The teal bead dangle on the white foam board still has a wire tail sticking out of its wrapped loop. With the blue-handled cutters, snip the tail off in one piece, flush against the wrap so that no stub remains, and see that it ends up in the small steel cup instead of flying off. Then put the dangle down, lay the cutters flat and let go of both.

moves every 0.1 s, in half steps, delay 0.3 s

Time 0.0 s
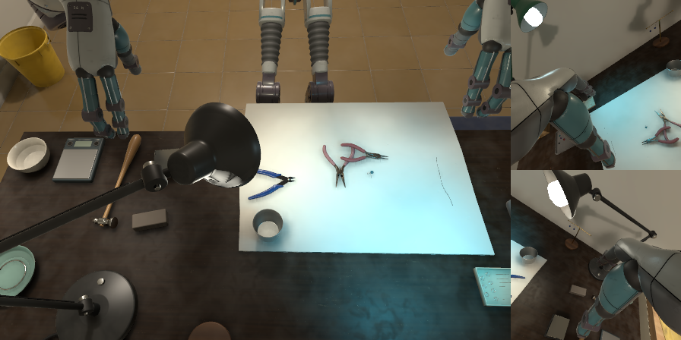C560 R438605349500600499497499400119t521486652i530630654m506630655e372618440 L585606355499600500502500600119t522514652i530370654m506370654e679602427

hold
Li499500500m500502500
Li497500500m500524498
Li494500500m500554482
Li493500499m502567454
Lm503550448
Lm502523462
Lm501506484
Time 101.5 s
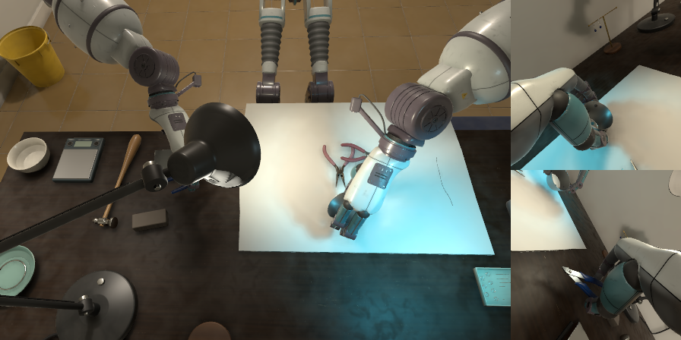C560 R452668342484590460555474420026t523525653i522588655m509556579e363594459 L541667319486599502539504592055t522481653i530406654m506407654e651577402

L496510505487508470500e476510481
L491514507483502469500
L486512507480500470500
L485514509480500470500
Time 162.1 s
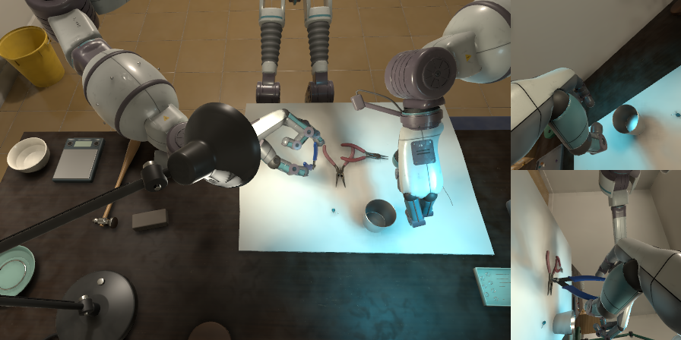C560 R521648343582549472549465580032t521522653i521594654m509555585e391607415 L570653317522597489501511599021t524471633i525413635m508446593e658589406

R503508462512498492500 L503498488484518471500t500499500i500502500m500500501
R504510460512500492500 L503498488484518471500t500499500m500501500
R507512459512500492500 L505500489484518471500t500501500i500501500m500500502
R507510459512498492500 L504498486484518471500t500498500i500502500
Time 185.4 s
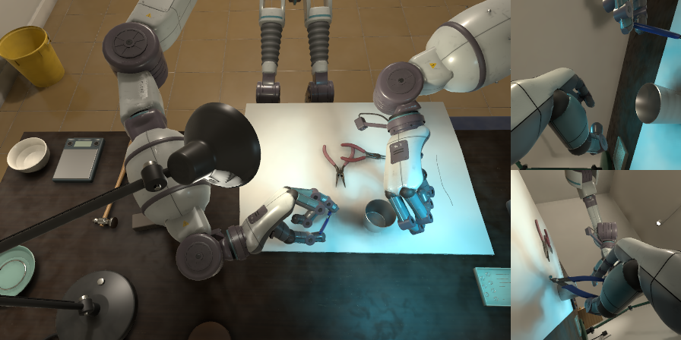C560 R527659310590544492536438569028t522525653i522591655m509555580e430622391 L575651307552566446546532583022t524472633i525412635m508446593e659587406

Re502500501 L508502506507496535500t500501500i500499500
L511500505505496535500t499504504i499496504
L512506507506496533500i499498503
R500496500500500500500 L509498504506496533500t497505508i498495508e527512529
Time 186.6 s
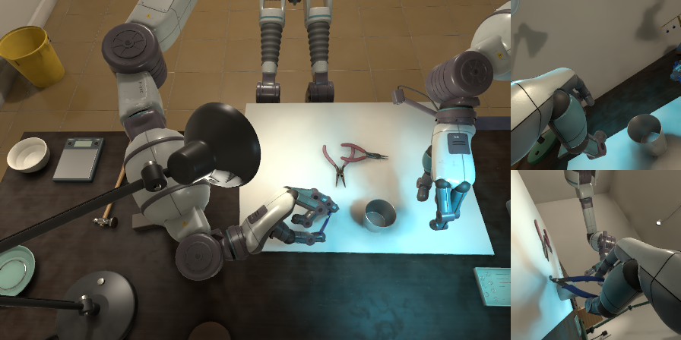C560 R527658310590544492536438569028t522525653i522591655m509555580e430623391 L578652312496591458508542590038t521482644i522402644m508446593e677598425

L504514511505496535500i500498501
L502514512505496535500t500502503i500496504
L501516513505496535500i500500501
L501516513505496535500t502505503i500496503
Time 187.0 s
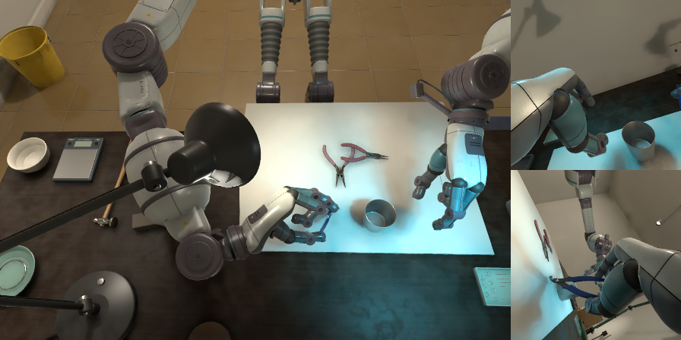C560 R527658310590544492536438569028t522525653i522591655m509555580e430622391 L579654314471588461492538592043t522485649i522399650m508446593e682602431

L501516513506496533500t503502501i500500501
R500498500 L502516512506496533500t500505501i500496501
L499516513505496535500t498500500i500501500e511524524
L499518513507494535500t498503500i500497500e508524521
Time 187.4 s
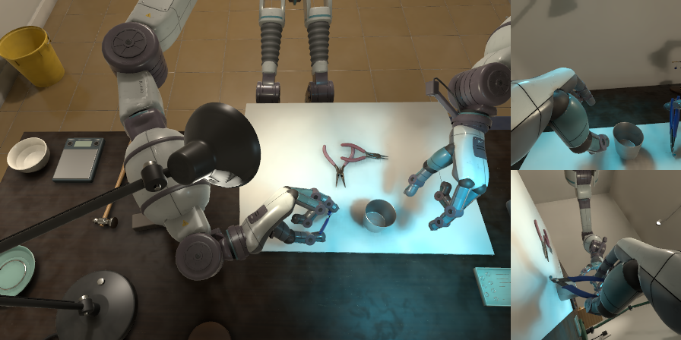C560 R527658310590544492536438569028t522525653i522591655m509555580e430622391 L578656317451579463480531593047t522488652i521395654m508446593e685608437

L499518513507494535500t499500500i500499500e507530520
L499520513505496535500t500504500i500496500e506536522
L499518513505496535500t500501500i500499500e505542524
L499518513505496535500t500504500i500496500e505542524
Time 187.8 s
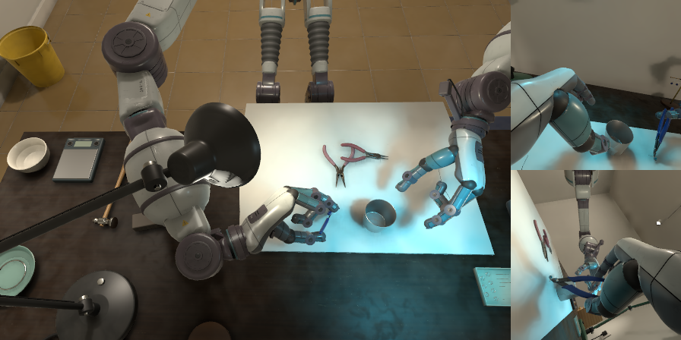C560 R527658310590544492536438569028t522525653i522591655m509555580e430622391 L578659319433566464470520593051t521491653i521394655m508446593e687613442

L496518514505496535500t500502500i500499500e503544523
R500498500 L498512510503496528500t500505500i500495500e499538517
L499510506501496518500t500507500i500493500
L498504504501498509500t500510500i500490500
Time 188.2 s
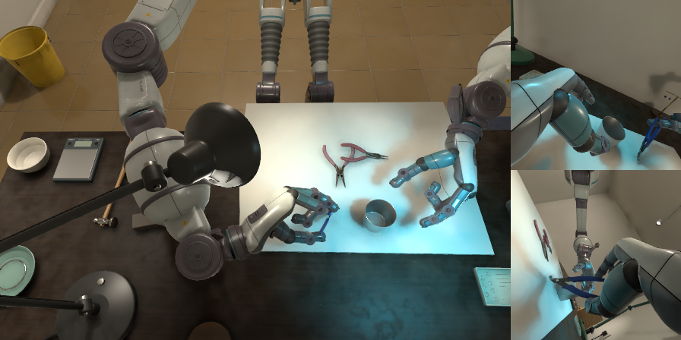C560 R527658310590544492536438569028t522525653i522591655m509555580e430622391 L577663322420548464463508593055t521493653i521390655m508446593e689621447

Lt500511500i500490500
Lt500511499i500490499
Lt500509498i500492498
hold
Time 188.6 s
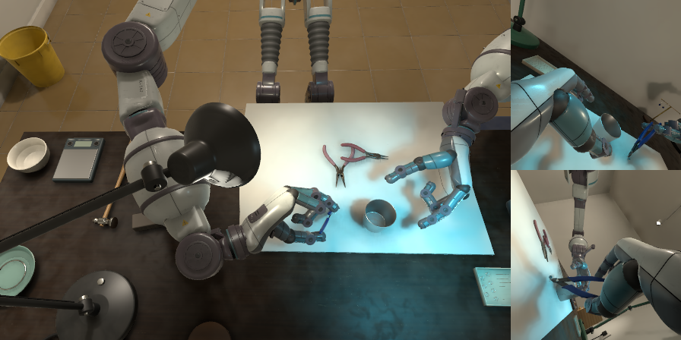C560 R527658310590544492536438569028t522525653i522591655m509555580e430622391 L576665324414536463461500592067t521501653i521382655m508446593e689628450

Li501497499
Li502497500m500499509
Li505497500m498487536
Li507498500m497454556
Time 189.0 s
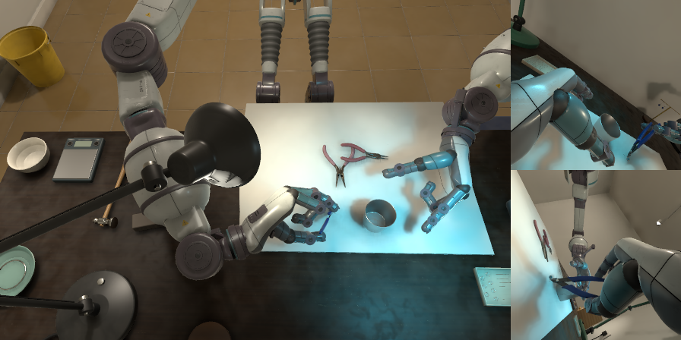C560 R527658310590544492536438569028t522525653i522591655m509555580e430622391 L576664324414536463461500592083t521513652i521373654m508446593e689628450

Li506499500m498429549
Lm499436525
Li502500500m500471505
Lm500488500
